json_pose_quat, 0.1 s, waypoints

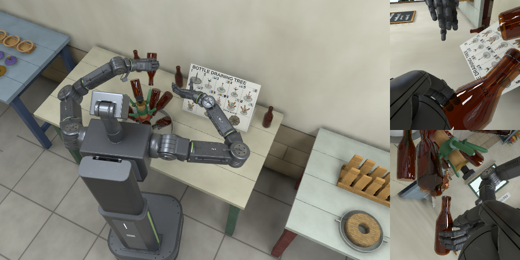R 492 -201 374, 92 39 6, -37 91 -19, 79, tips 12 -7 104, 18 84 106, 4 85 106, -11 86 103, -23 83 88. L 581 -26 388, 77 -23 -59, 17 97 -15, 43, tips 13 -9 105, 18 -65 105, 3 -65 106, -10 -65 102, -23 -64 92. Base. Camera -642 -438 1727, 54 8 -84, 13 -99 -1
{"right": {"position": [0.492, -0.201, 0.374], "rotation": [0.725, -0.198, 0.655, 0.076], "gripper": 0.079, "thumb": [0.012, -0.007, 0.104], "index": [0.018, 0.084, 0.106], "middle": [0.004, 0.085, 0.106], "ring": [-0.011, 0.086, 0.103], "little": [-0.023, 0.083, 0.088]}, "left": {"position": [0.581, -0.026, 0.388], "rotation": [0.439, 0.045, 0.891, -0.105], "gripper": 0.043, "thumb": [0.013, -0.009, 0.105], "index": [0.018, -0.065, 0.105], "middle": [0.003, -0.065, 0.106], "ring": [-0.010, -0.065, 0.102], "little": [-0.023, -0.064, 0.092]}, "base": [0.000, 0.000, 0.000]}

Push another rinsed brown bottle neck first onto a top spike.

{"right": {"position": [0.491, -0.201, 0.374], "index": [0.018, 0.085, 0.106], "ring": [-0.011, 0.086, 0.102], "little": [-0.023, 0.085, 0.087]}, "left": {"position": [0.583, -0.046, 0.383], "rotation": [0.497, 0.109, 0.861, -0.011], "gripper": 0.029, "thumb": [0.013, -0.046, 0.094], "index": [0.017, -0.047, 0.101], "middle": [0.004, -0.050, 0.102], "ring": [-0.010, -0.061, 0.101], "little": [-0.023, -0.062, 0.092]}, "base": [-0.001, -0.001, 0.000]}
